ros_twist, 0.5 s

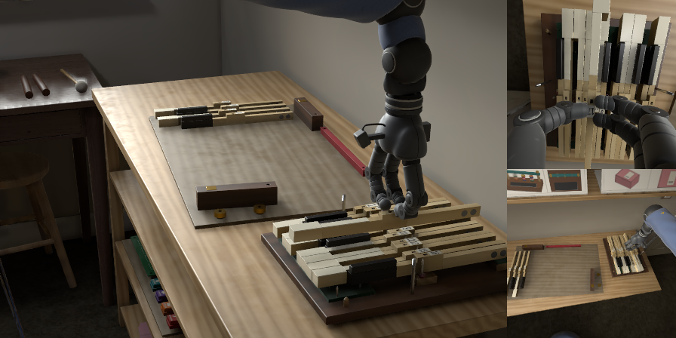R 826 -734 114, 0 1 -100, 1 100 1, 6, tips 0 -15 160, 15 13 160, -15 13 161. Base. Camera 173 -1884 714, 30 88 -37, 94 -33 -1

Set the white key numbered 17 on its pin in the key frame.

twist: {linear: {x: 0.007, y: -0.147, z: -0.016}, angular: {x: 0.00, y: 0.00, z: 0.00}}
gripper: {position: 0.000}
thumb: {thumb_x: 0.000, thumb_y: 0.000, thumb_z: 0.000}
index: {index_x: 0.000, index_y: 0.000, index_z: 0.000}
middle: {middle_x: 0.000, middle_y: 0.000, middle_z: 0.000}
cmd_vel: {linear: {x: 0.000, y: 0.000}, angular: {z: 0.000}}
